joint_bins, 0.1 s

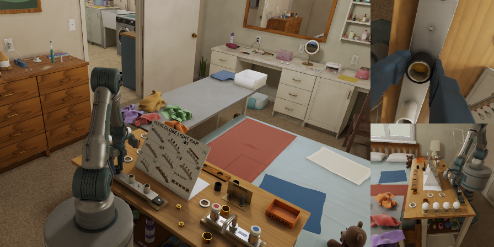R joints -38 34 122 0 24 127, 385 274 857, 0 0 -100, 100 1 0, 36. Torso joints 187. Base. Camera -488 -788 1863, 72 52 -46, 62 -78 7

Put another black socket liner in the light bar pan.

128 129 128 128 127 128 86 128 128 128 128
